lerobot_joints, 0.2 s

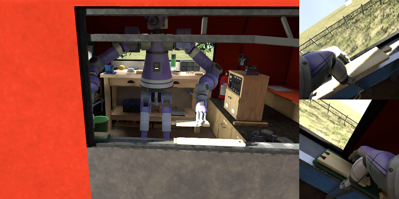R joints 34 59 -63 70 65 -10 15, 435 -396 771, 6 10 -99, 100 3 6, 86, tips 15 -4 124, 21 97 126, 4 97 125, -12 98 121. L joints 16 52 -34 103 27 -45 43, 410 264 835, 0 -11 -99, -100 1 0, 50, tips 15 -14 125, 21 -79 125, 4 -78 125, -13 -78 121. Torso joints 533. Base. Camera 1522 42 1293, -96 -6 -28, -7 100 1
{"right_j1.pos": 34.1, "right_j2.pos": 58.7, "right_j3.pos": -63.0, "right_j4.pos": 69.7, "right_j5.pos": 64.6, "right_j6.pos": -10.2, "right_j7.pos": 15.1, "right_grip.pos": 90, "right_thumb_x.pos": 14.7, "right_thumb_y.pos": -4.1, "right_thumb_z.pos": 124.2, "right_index_x.pos": 21.4, "right_index_y.pos": 96.9, "right_index_z.pos": 125.7, "right_middle_x.pos": 3.6, "right_middle_y.pos": 97.3, "right_middle_z.pos": 125.1, "right_ring_x.pos": -12.4, "right_ring_y.pos": 97.9, "right_ring_z.pos": 121.4, "left_j1.pos": 15.6, "left_j2.pos": 52.0, "left_j3.pos": -34.3, "left_j4.pos": 102.8, "left_j5.pos": 27.3, "left_j6.pos": -44.9, "left_j7.pos": 42.6, "left_grip.pos": 52, "left_thumb_x.pos": 14.7, "left_thumb_y.pos": -13.5, "left_thumb_z.pos": 124.5, "left_index_x.pos": 20.6, "left_index_y.pos": -78.6, "left_index_z.pos": 125.2, "left_middle_x.pos": 4.0, "left_middle_y.pos": -78.5, "left_middle_z.pos": 125.4, "left_ring_x.pos": -12.9, "left_ring_y.pos": -78.1, "left_ring_z.pos": 121.2, "t1.pos": 532.9, "forward.pos": 0.0, "left.pos": 0.0, "turn_left.pos": 0.0}

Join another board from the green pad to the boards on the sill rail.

{"right_j1.pos": 30.9, "right_j2.pos": 55.6, "right_j3.pos": -61.0, "right_j4.pos": 65.3, "right_j5.pos": 60.1, "right_j6.pos": -1.7, "right_j7.pos": 16.3, "right_grip.pos": 89, "right_thumb_x.pos": 14.8, "right_thumb_y.pos": -4.1, "right_thumb_z.pos": 124.2, "right_index_x.pos": 21.4, "right_index_y.pos": 97.0, "right_index_z.pos": 125.7, "right_middle_x.pos": 3.6, "right_middle_y.pos": 97.5, "right_middle_z.pos": 125.1, "right_ring_x.pos": -12.3, "right_ring_y.pos": 97.5, "right_ring_z.pos": 121.1, "left_j1.pos": 15.6, "left_j2.pos": 52.0, "left_j3.pos": -34.3, "left_j4.pos": 102.8, "left_j5.pos": 27.4, "left_j6.pos": -44.9, "left_j7.pos": 42.6, "left_grip.pos": 37, "left_thumb_x.pos": 16.2, "left_thumb_y.pos": -46.5, "left_thumb_z.pos": 116.5, "left_index_x.pos": 20.3, "left_index_y.pos": -59.9, "left_index_z.pos": 121.3, "left_middle_x.pos": 4.2, "left_middle_y.pos": -67.9, "left_middle_z.pos": 123.1, "left_ring_x.pos": -12.5, "left_ring_y.pos": -74.0, "left_ring_z.pos": 120.5, "t1.pos": 532.9, "forward.pos": 0.0, "left.pos": -0.1, "turn_left.pos": 0.0}
